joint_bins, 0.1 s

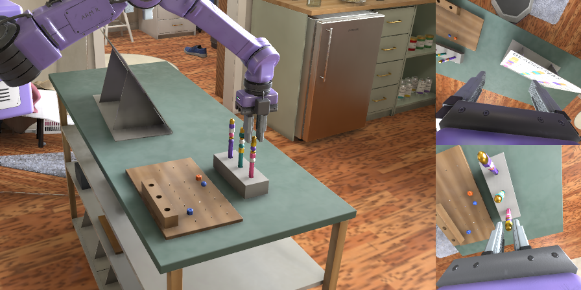R joints 126 16 -9 70 15 -61 110, 617 -414 164, 0 0 -100, 94 -35 0, 22. L joints 148 -1 36 73 9 -95 63, 562 43 402, 0 0 -100, 0 100 0, 94. Torso joints 802. Base. Camera -214 -1241 721, 58 68 -45, 77 -64 4

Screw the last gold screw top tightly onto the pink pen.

128 134 135 127 117 127 89 60 128 128 128 128 128 128 128 255 128 128 128 128
